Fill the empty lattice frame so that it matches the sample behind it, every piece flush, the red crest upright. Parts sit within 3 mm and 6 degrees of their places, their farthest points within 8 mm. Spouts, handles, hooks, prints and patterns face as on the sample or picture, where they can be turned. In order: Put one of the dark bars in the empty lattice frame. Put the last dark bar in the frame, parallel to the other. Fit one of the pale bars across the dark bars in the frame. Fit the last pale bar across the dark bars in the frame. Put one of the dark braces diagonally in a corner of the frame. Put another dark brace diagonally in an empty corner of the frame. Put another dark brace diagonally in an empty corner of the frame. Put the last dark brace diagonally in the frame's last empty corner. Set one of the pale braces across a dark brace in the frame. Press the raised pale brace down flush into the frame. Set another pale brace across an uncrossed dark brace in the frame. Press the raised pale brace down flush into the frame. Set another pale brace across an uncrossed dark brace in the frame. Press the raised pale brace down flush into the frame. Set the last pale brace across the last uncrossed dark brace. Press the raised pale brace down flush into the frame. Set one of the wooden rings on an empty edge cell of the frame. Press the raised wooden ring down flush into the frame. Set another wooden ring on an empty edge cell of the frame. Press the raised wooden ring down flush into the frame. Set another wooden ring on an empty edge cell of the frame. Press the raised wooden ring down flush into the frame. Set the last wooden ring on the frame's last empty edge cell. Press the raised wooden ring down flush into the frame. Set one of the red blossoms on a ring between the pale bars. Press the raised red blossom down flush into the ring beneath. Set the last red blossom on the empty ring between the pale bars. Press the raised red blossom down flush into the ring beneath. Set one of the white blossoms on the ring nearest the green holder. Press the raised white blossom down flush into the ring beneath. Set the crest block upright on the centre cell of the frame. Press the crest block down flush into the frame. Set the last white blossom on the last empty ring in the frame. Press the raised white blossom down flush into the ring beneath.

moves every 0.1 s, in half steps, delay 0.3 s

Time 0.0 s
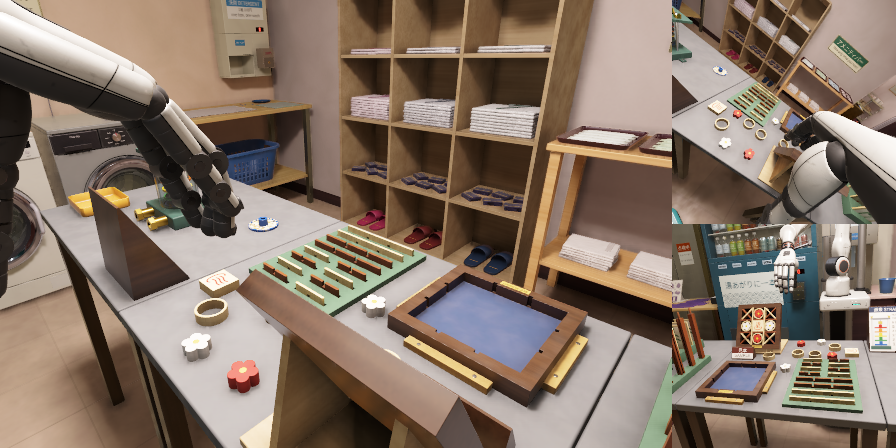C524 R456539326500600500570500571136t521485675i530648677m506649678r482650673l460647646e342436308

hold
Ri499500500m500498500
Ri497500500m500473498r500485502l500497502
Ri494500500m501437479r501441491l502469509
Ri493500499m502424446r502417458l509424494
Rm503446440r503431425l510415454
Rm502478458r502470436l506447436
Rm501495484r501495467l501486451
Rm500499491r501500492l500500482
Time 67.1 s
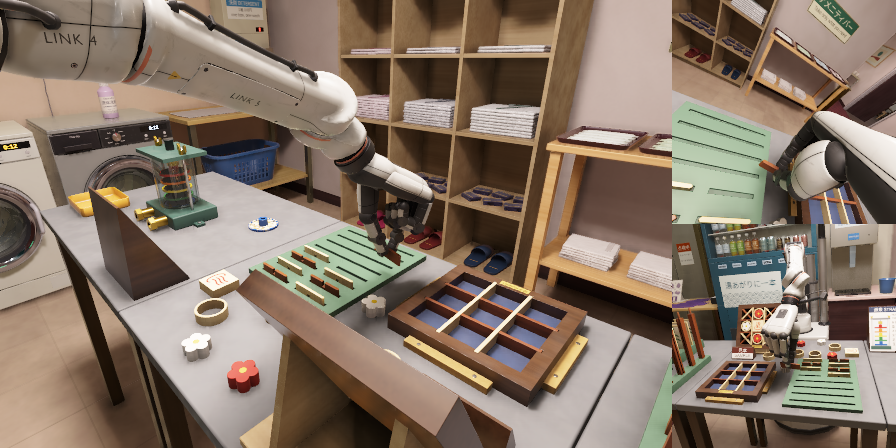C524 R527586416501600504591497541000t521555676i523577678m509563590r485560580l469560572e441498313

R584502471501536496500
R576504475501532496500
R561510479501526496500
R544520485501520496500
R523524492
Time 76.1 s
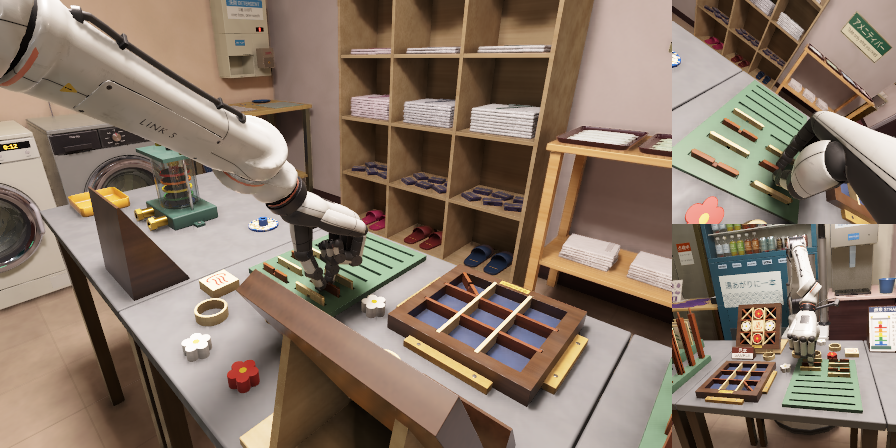C524 R495599409501600501576499565000t521556676i524577678m509561595r486558584l470558576e428491301

R545474472502478501500m500502498r500502499l500501499
R554488468502474501500
R554492468504474501500
R553498466504474501500
R553500466504472499500
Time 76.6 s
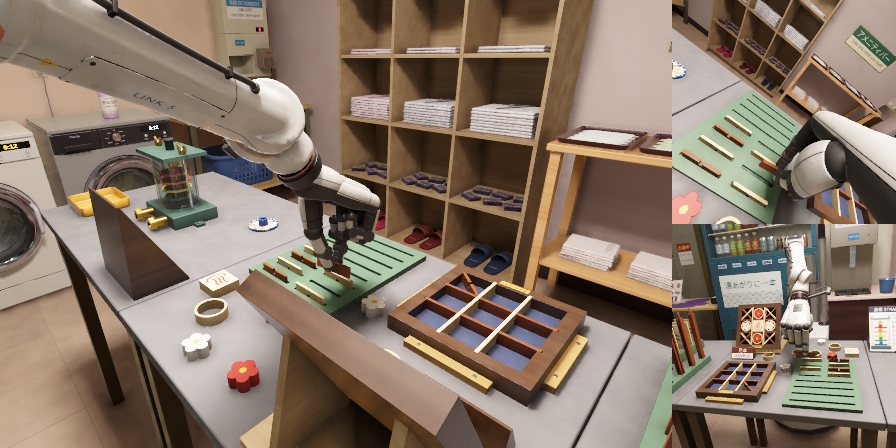C524 R502587405500600502567498574000t521556676i524577678m509563590r486560580l469559573e429490295

R556498468504472499500
R558498467504472501500
R563498462504468501500
R570498458504464501500
R572498458504464501500
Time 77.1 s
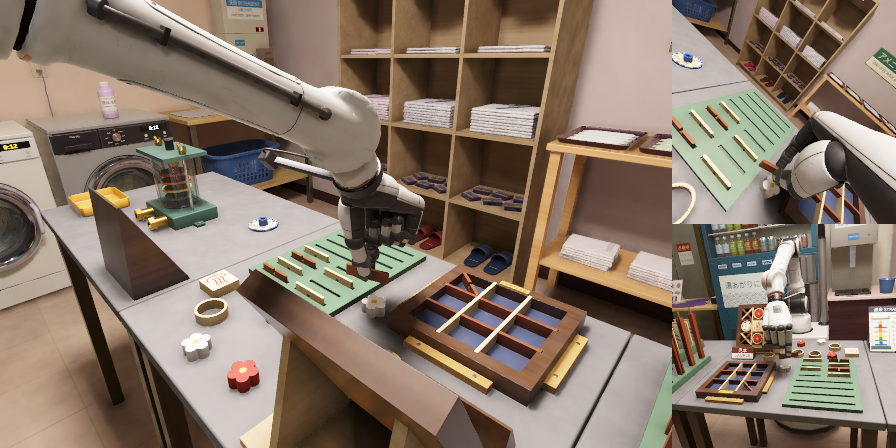C524 R517586397499600505546496589000t521556676i524577678m509564589r486560580l469560573e437491296

R567502461504466501500
R553508466502472501500
R539518476500478502500
R523524486500488500500
R509524494500496500500
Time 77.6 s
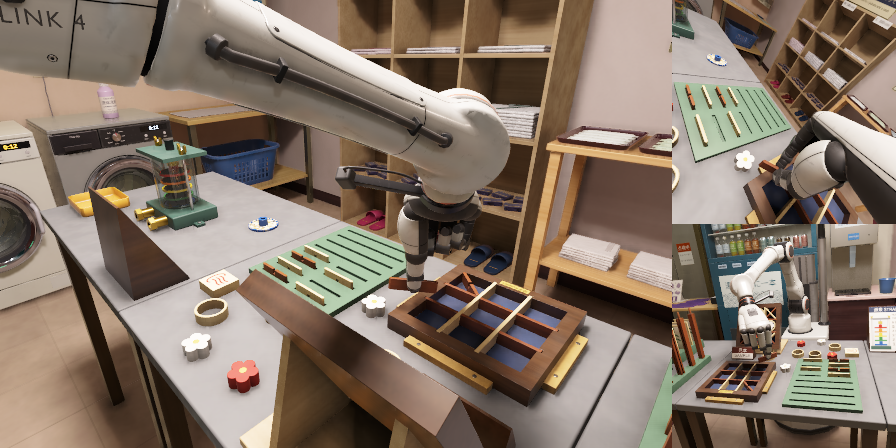C524 R533586388497600508519493598000t521556676i524577678m509564589r486560580l469560573e450497298

R500514498
R498506499
hold
hold
hold
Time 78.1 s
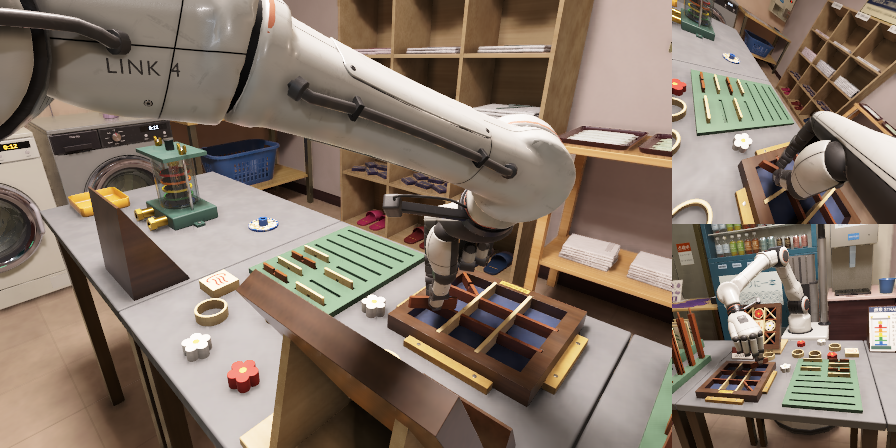C524 R539592384495600508508493599000t521556676i524577678m509564589r486560580l469560573e458501299

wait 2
R498500499502502500500
R497500497504502499500
R499500494504504499500t502509497r499501499
R499502494
R497502497502502500500
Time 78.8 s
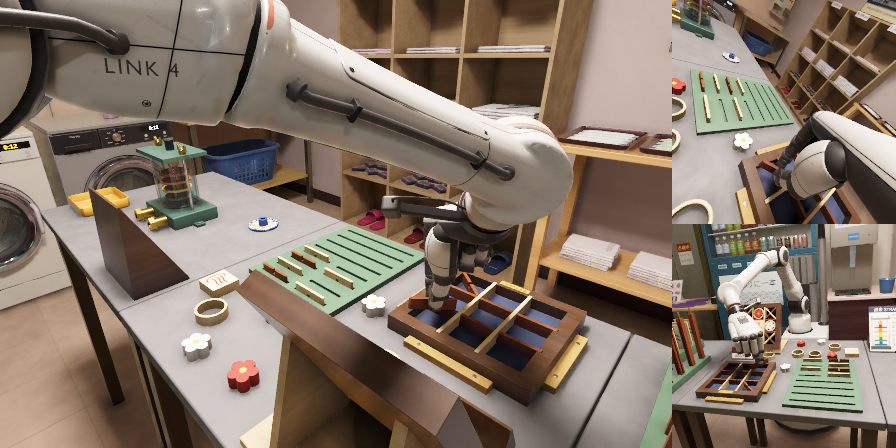C524 R539592384495600508509492599000t521556676i524577678m509564589r486560580l469560573e458501299

R498504499
R500504498
R500504498
R502500500
R502500500500500498500
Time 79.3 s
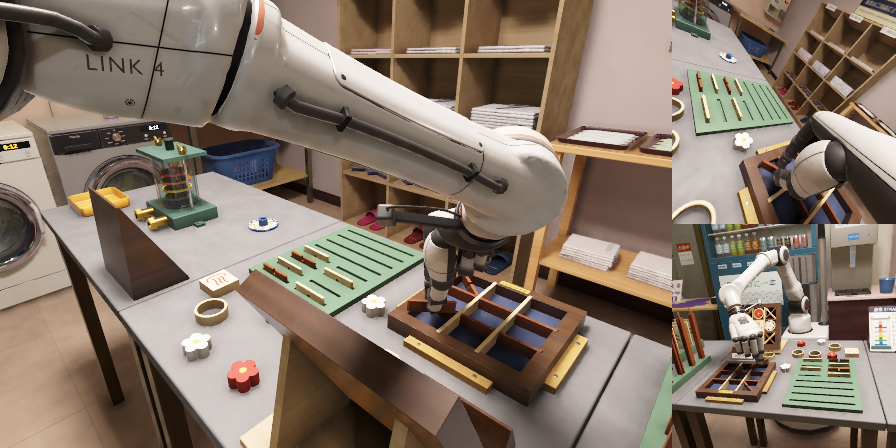C524 R539593384496599510511490599000t522556676i524577678m509564589r485561579l469560572e457500298

R500500498501500496500
R496502499501500494500
R496502499501500494500
R496504499
R498504499500500498500
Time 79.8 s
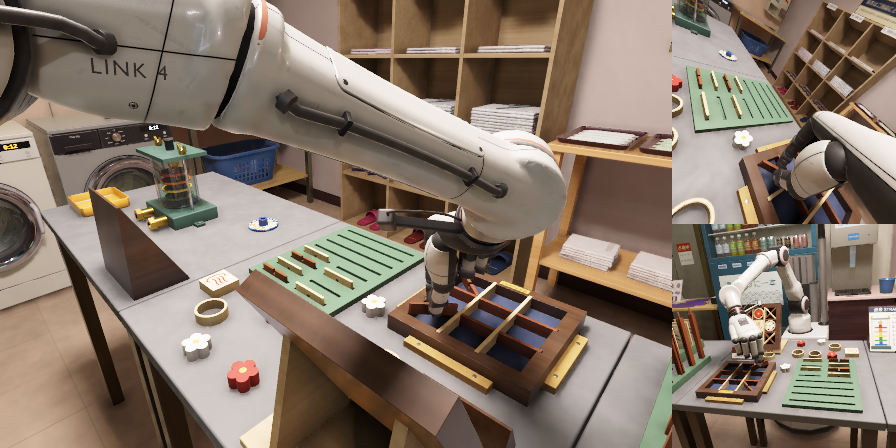C524 R539594384497599510510490599000t522556676i524577678m509564589r485561579l469560572e457500298

R498502499500500498500
hold
hold
hold
R498506499t503516495i503483493m500499501r500500501l501499501
